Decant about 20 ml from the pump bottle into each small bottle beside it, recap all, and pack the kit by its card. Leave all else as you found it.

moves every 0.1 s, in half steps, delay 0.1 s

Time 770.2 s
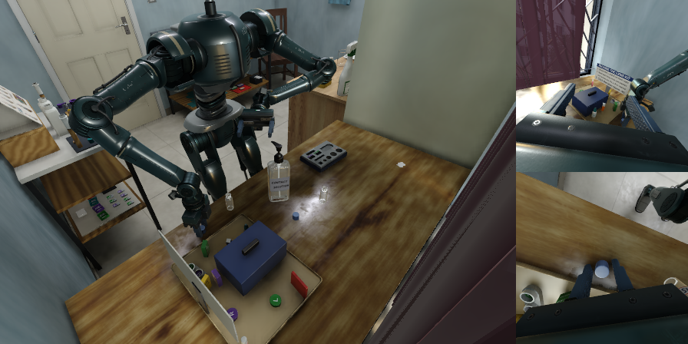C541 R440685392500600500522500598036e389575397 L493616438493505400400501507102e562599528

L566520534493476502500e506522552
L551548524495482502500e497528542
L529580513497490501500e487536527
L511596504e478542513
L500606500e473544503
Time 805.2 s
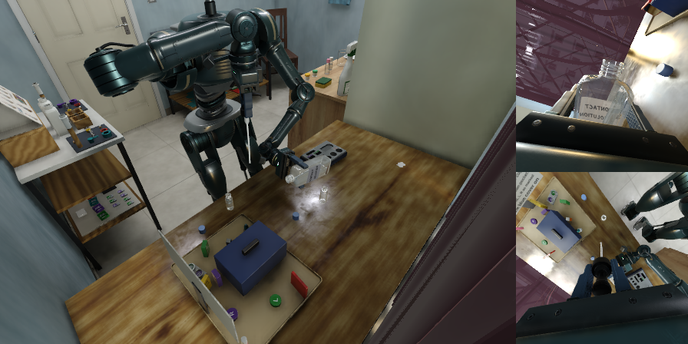C541 R485587417499600500472500596031e416547392 L535657426564499423489599489075e540622521

L592494529500464500500
L592496529500464500500
L587504529497462501500
L575514527497464501500
L549536517499478502500
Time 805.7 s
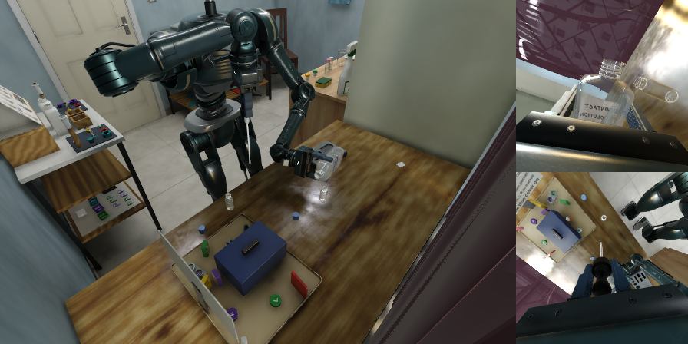C541 R485587417499600500472500596031e416547392 L558658433586499448492599485075e540623522

L529550509
L509538504
L502514501503500499500
hold
hold
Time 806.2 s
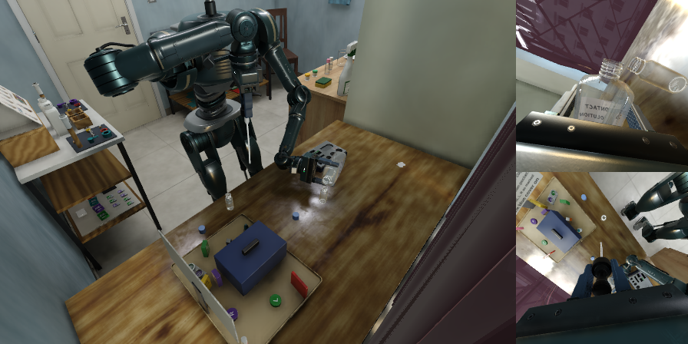C541 R485587417499600500472500596031e416547392 L562665434587499452493599485075e536625520

hold
hold
hold
hold
hold
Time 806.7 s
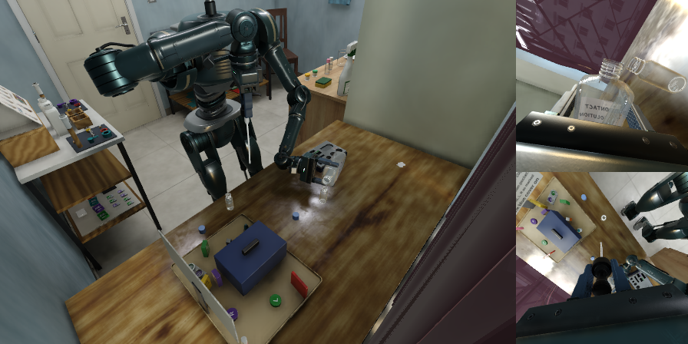C541 R485587417499600500472500596031e416547392 L562665434587499452492599485075e536625520

hold
hold
hold
hold
hold
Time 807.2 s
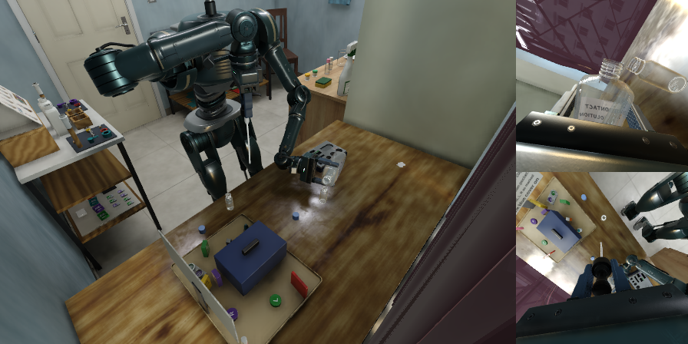C541 R485587417499600500472500596031e416547392 L562665434587499452492599485075e536625520

hold
L500498500505500498500
L500496500510500495500
L501496498513500494500
L501496498513500494500
